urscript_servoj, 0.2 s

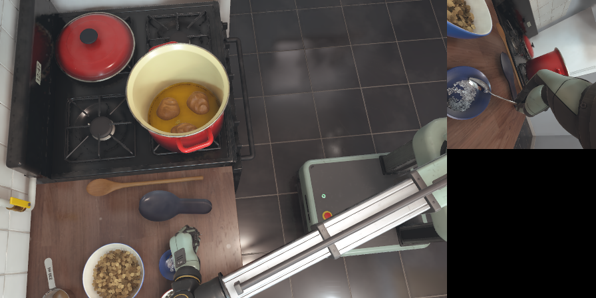R joints -20 86 215 215 -50 -107 70, 806 126 69, -40 -34 -85, 43 -89 15, 0, tips 14 40 124, 23 50 125, 6 53 125, -11 43 56. Torso joints 700. Camera 739 177 1059, -4 -29 -96, -100 10 1
servoj([-0.3553, 1.4957, 0.215, 0.215, -0.8800, -1.8652, 1.2219])
rq_move(255)
set_thumb([0.014, 0.040, 0.124])
set_index([0.023, 0.050, 0.125])
set_middle([0.006, 0.053, 0.125])
set_ring([-0.011, 0.043, 0.056])
set_torso([0.700])

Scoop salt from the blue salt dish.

servoj([-0.3551, 1.4974, 0.214, 0.214, -0.8587, -1.8621, 1.2204])
set_thumb([0.017, 0.057, 0.116])
set_index([0.021, 0.040, 0.121])
set_middle([0.006, 0.044, 0.121])
set_ring([-0.010, 0.042, 0.056])
